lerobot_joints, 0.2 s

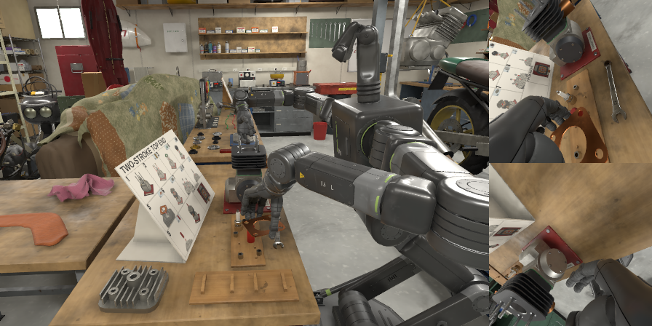R joints 118 75 -110 87 -32 92 -93, 413 -303 224, -26 97 0, 2 1 -100, 66, tips 15 6 124, 24 87 125, 6 88 126, -10 40 66, -21 39 59. L joints 101 86 -92 135 98 -54 -23, 351 242 109, 11 6 -99, -38 92 1, 80, tips 15 -2 124, 21 -96 125, 4 -97 125, -12 -94 122, -28 -93 108. Torso joints 205. Base. Camera 370 893 499, 4 -94 -33, -100 -4 -2
{"right_j1.pos": 118.1, "right_j2.pos": 75.0, "right_j3.pos": -110.3, "right_j4.pos": 87.3, "right_j5.pos": -31.8, "right_j6.pos": 92.3, "right_j7.pos": -93.4, "right_grip.pos": 69, "right_thumb_x.pos": 15.2, "right_thumb_y.pos": 6.1, "right_thumb_z.pos": 124.5, "right_index_x.pos": 23.5, "right_index_y.pos": 87.0, "right_index_z.pos": 125.3, "right_middle_x.pos": 6.2, "right_middle_y.pos": 87.6, "right_middle_z.pos": 125.5, "right_ring_x.pos": -9.6, "right_ring_y.pos": 40.4, "right_ring_z.pos": 65.7, "right_little_x.pos": -21.1, "right_little_y.pos": 38.8, "right_little_z.pos": 59.1, "left_j1.pos": 101.0, "left_j2.pos": 86.2, "left_j3.pos": -91.9, "left_j4.pos": 135.2, "left_j5.pos": 97.8, "left_j6.pos": -54.4, "left_j7.pos": -23.0, "left_grip.pos": 83, "left_thumb_x.pos": 14.9, "left_thumb_y.pos": -2.0, "left_thumb_z.pos": 124.5, "left_index_x.pos": 21.0, "left_index_y.pos": -96.4, "left_index_z.pos": 125.5, "left_middle_x.pos": 4.2, "left_middle_y.pos": -96.8, "left_middle_z.pos": 125.2, "left_ring_x.pos": -12.5, "left_ring_y.pos": -94.5, "left_ring_z.pos": 121.6, "left_little_x.pos": -27.6, "left_little_y.pos": -92.7, "left_little_z.pos": 108.0, "t1.pos": 204.9, "forward.pos": 0.0, "left.pos": 0.0, "turn_left.pos": 0.0}

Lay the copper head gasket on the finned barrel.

{"right_j1.pos": 118.1, "right_j2.pos": 75.1, "right_j3.pos": -110.3, "right_j4.pos": 87.2, "right_j5.pos": -31.8, "right_j6.pos": 92.3, "right_j7.pos": -93.4, "right_grip.pos": 69, "right_thumb_x.pos": 14.5, "right_thumb_y.pos": 5.6, "right_thumb_z.pos": 124.7, "right_index_x.pos": 23.5, "right_index_y.pos": 86.9, "right_index_z.pos": 125.3, "right_middle_x.pos": 6.2, "right_middle_y.pos": 87.9, "right_middle_z.pos": 125.5, "right_ring_x.pos": -9.7, "right_ring_y.pos": 40.1, "right_ring_z.pos": 64.9, "right_little_x.pos": -20.8, "right_little_y.pos": 38.8, "right_little_z.pos": 59.1, "left_j1.pos": 109.2, "left_j2.pos": 74.4, "left_j3.pos": -91.1, "left_j4.pos": 140.4, "left_j5.pos": 85.5, "left_j6.pos": -59.0, "left_j7.pos": 12.6, "left_grip.pos": 67, "left_thumb_x.pos": 15.1, "left_thumb_y.pos": -11.9, "left_thumb_z.pos": 125.0, "left_index_x.pos": 20.9, "left_index_y.pos": -91.1, "left_index_z.pos": 126.3, "left_middle_x.pos": 4.2, "left_middle_y.pos": -93.7, "left_middle_z.pos": 125.3, "left_ring_x.pos": -12.3, "left_ring_y.pos": -94.2, "left_ring_z.pos": 121.8, "left_little_x.pos": -27.7, "left_little_y.pos": -92.8, "left_little_z.pos": 108.1, "t1.pos": 204.9, "forward.pos": 0.0, "left.pos": 0.0, "turn_left.pos": 0.0}
